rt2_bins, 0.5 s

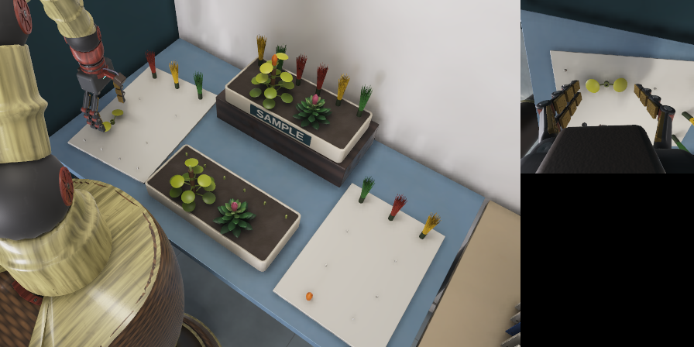R 447 432 53, 0 0 -100, 98 22 0, 109. Base. Camera -54 -436 1053, 48 32 -82, 58 -81 3

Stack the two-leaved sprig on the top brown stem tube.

0 127 128 111 128 128 126 45 128 128 128
